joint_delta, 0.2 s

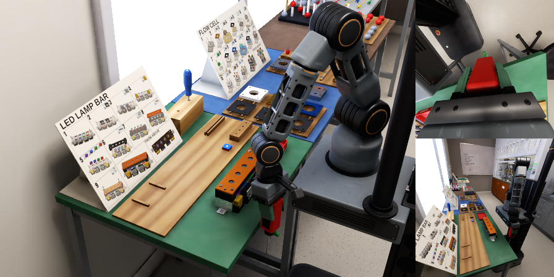R joints -59 20 134 21 31 -127, 191 282 98, -19 5 -98, 23 97 0, 42. Torso joints 586. Base. Camera -155 1264 1029, 40 -72 -56, -87 -48 0

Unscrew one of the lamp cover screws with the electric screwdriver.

R503460512501511596490 B500500500
